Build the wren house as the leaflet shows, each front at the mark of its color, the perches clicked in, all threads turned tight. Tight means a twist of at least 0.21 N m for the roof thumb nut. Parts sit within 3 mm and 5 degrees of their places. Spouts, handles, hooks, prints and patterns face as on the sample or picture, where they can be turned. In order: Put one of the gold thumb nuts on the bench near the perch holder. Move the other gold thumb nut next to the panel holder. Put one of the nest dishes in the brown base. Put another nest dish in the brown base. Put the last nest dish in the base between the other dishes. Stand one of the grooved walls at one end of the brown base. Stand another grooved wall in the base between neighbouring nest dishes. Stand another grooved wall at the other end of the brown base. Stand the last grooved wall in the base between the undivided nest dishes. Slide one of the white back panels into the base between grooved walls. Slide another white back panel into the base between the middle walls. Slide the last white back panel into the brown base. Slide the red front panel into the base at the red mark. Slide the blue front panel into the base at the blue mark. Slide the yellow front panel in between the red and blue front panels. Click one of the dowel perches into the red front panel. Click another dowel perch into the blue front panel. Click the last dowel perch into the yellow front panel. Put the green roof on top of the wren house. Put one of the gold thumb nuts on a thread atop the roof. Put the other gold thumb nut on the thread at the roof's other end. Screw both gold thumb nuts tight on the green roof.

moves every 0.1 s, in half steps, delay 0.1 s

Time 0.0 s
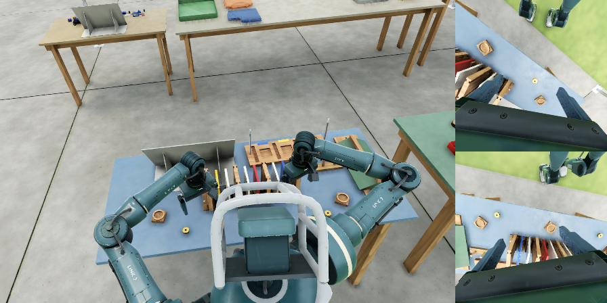C544 R551726431500600501414501450110e618686401 L464729416501600500413501450110e413681360

hold
R500494500 L500494500
R500482500e500482500 L500482500e500482500
R500466500e500466500 L500466500e500464500
R500454500e500456500 L500454500e500456500
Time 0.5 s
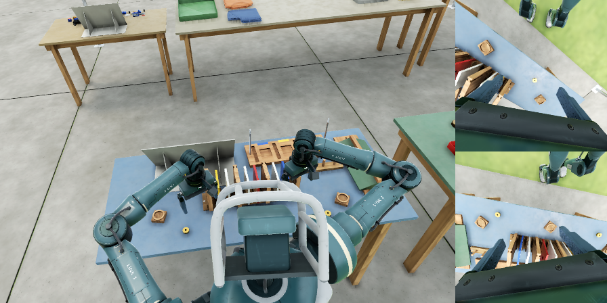C544 R551722431500600501414501450110e618682401 L463724416501600500414501450110e413677360

R500450500e500454500 L500450500e500456500
R500452500e500452500 L500450500e500454500
R500456500e500454500 L500456500e500454500
R500462500e500460500 L500462500e500458500
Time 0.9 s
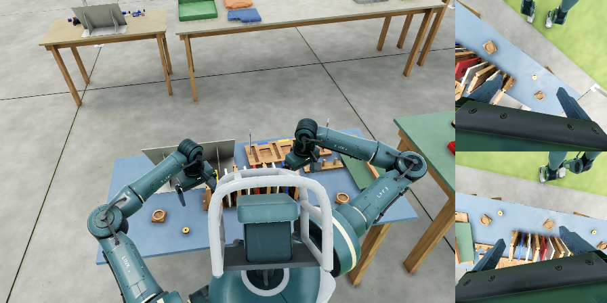C544 R551711431500600501414501450110e618671401 L463713416501600500414501450110e413666360

R500472500e502468501 L500474500e499466502
hold
L500500500
L500500500
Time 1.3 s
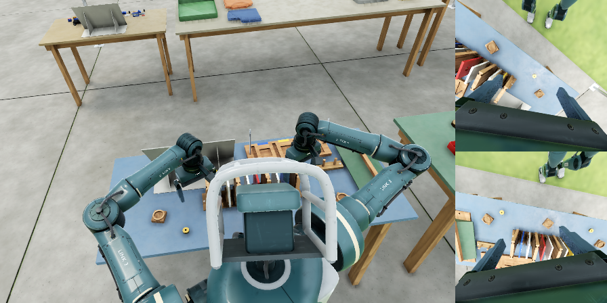C544 R551708431500600500414500450110e619667401 L464711416501600500413501450110e413662360

hold
hold
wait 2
R502500501
R503502503499502502500
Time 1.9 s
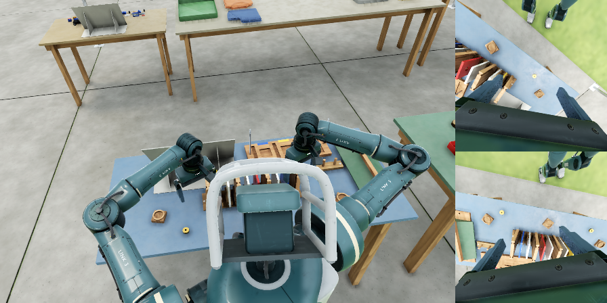C544 R551707431500600501414501450110e619667401 L464710416501600500414501450110e413662360

R503504503499504502500e504502495
R505504504500504503500e505506494
R506504505499504504500e505510494
R506506505497506503500e507512495
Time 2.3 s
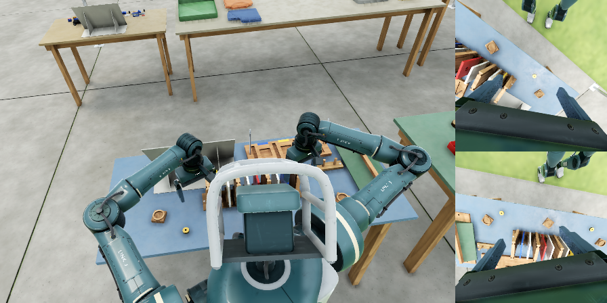C544 R552708432498600500412499452110e620669400 L463710416501600500414501450110e413662360

R506508505497506503500e505516497
R505510507498506506500e505514494
R503512505498506506500e504516495
R502512507498506506500e505522497
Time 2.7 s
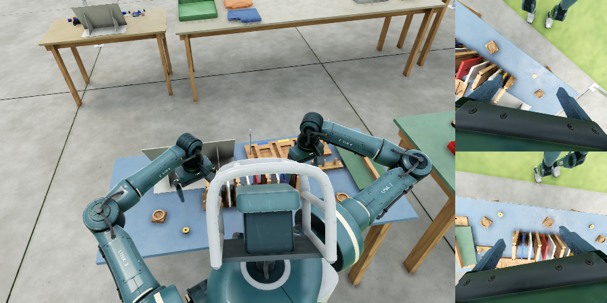C544 R553710433495600498410494456110e621673399 L464710416501600500414501450110e413662360

R499514507496506507500e502522501
R496514507496504507500e502520504
R493514508495504506500
R491516508495502506500
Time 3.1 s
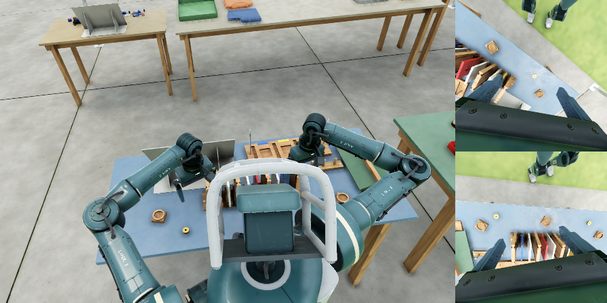C544 R553713435489599496409488460110e621678400 L464710416501600500414501450110e413662360

R486518509495500506500e495518509 Le501500498
R482516508498500506500
R478514510498500506500e490520518
R476514509496498505500e488518519
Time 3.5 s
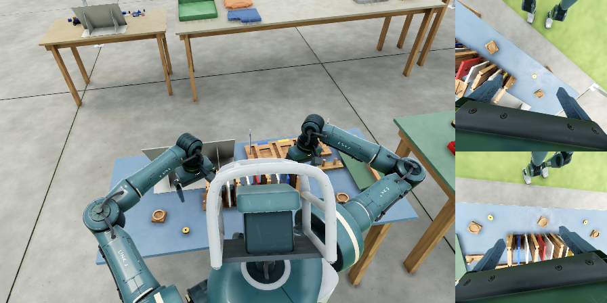C544 R550717437485599492409483461110e619683402 L464710416501600500414501450110e413662360

R474512509497496503500e482514524
R474510509499496502500e482508524
R474508509500494500500e483504522
R474506509501494498500e478500526
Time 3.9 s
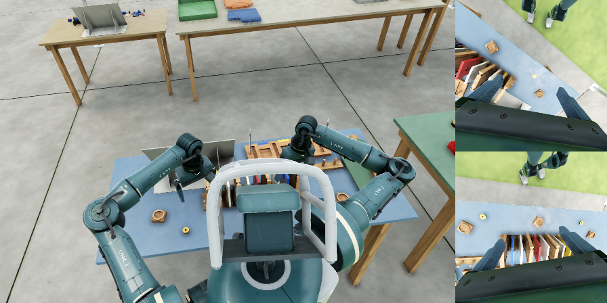C544 R544719439483598490411480459110e615685407 L464710416501600500414501450110e413662360

R475506510503494497500e479496524
R477504511503494497500e480492523
R478500513502494494500e479488524
R481498513502494494500e480484523
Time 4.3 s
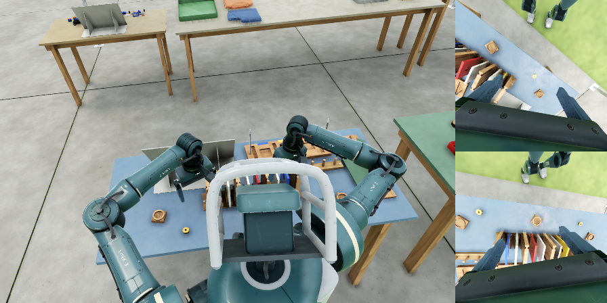C544 R539720441486599490412483455110e610683413 L464710416501600500414501450110e413662360

R484498512505496494500e481484518
R487498512505496494500e484482515 Le500500500
R491496513504496493500e485478514 Le500502500
R494494513507498492500e485480511
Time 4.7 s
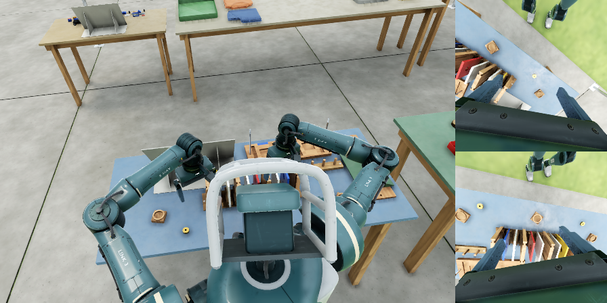C544 R535720443490599493413488452110e607680416 L464710416501600500414501450110e413662360

R495494512507498492500e486480509
R498494509505498494500e489478506
R499494510505498494500e493484505
R501494511505500494500e489486506
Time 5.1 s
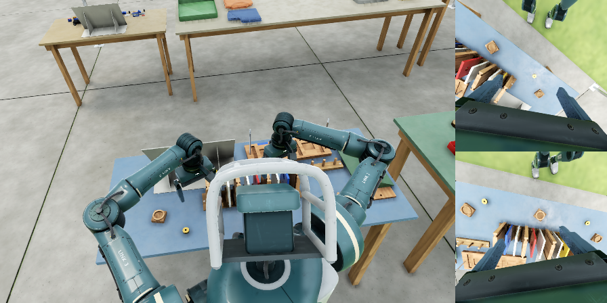C544 R534719446496600497414495450110e603675418 L464710416501600500414501450110e413662360

R501494508502500494500e493488505
R500496506503500497500e496488502
R502498504
R502498501501500498500
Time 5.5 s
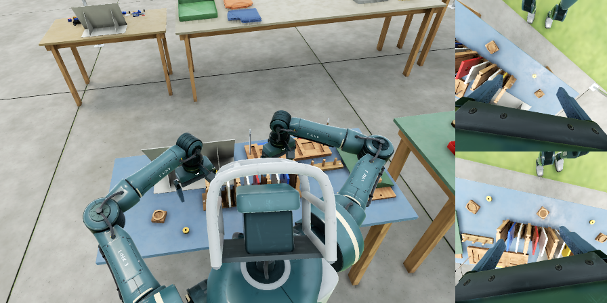C544 R534718448499600500414499450110e602673418 L463710416501600500414501450110e413662360

hold
hold
L484500488
R500500500 L461500474
